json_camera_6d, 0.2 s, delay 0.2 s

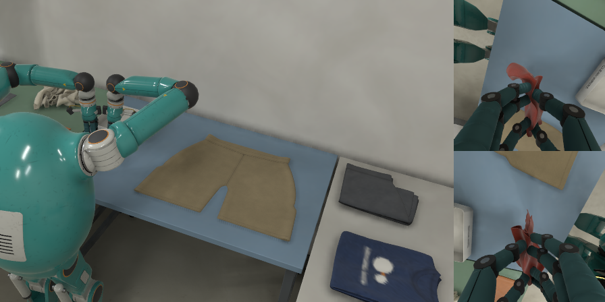R -437 -56 1873, -17 79 59, 0 60 -80, 1, tips 0 -13 145, 12 9 147, -12 2 147. L -512 -59 1869, -1 80 60, 0 -60 80, 0, tips 0 12 145, 12 -5 145, -12 -4 146. Base. Camera 2093, 9 -80 -60
{"right": {"position": [-0.437, -0.056, 1.873], "rotation": [0.985, 0.138, 0.105, 0.001, 0.602, -0.798], "gripper": 0.001, "thumb": [0.000, -0.013, 0.145], "index": [0.012, 0.009, 0.147], "middle": [-0.012, 0.002, 0.147]}, "left": {"position": [-0.512, -0.059, 1.869], "rotation": [-1.000, -0.006, -0.004, 0.000, -0.600, 0.800], "gripper": 0.000, "thumb": [0.000, 0.012, 0.145], "index": [0.012, -0.005, 0.145], "middle": [-0.012, -0.004, 0.146]}, "base": [0.000, 0.000, 0.000]}

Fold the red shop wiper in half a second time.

{"right": {"position": [-0.436, -0.041, 1.854], "rotation": [0.967, 0.250, -0.046, -0.188, 0.581, -0.792], "gripper": 0.000, "thumb": [0.000, 0.000, 0.140], "index": [0.012, -0.001, 0.142], "middle": [-0.012, -0.009, 0.141]}, "left": {"position": [-0.510, -0.053, 1.862], "rotation": [-0.982, -0.117, 0.147, 0.188, -0.569, 0.800], "gripper": 0.000, "thumb": [0.000, 0.002, 0.140], "index": [0.012, 0.001, 0.143], "middle": [-0.012, 0.005, 0.142]}, "base": [0.000, 0.000, -0.001]}
